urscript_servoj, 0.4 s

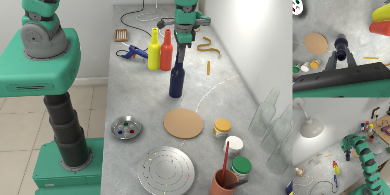R joints 6 12 2 23 -5 16 -5, 564 -73 202, -1 0 -100, 0 100 0, 28. Torso joints 407. Camera 366 -881 737, 6 73 -68, 100 -7 0
servoj([0.0994, 0.2169, 0.0392, 0.4100, -0.0902, 0.2854, -0.0857])
rq_move(190)
set_torso([0.407])

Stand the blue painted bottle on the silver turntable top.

servoj([0.0960, 0.1978, 0.0404, 0.3976, -0.0885, 0.3207, -0.0886])
rq_move(254)
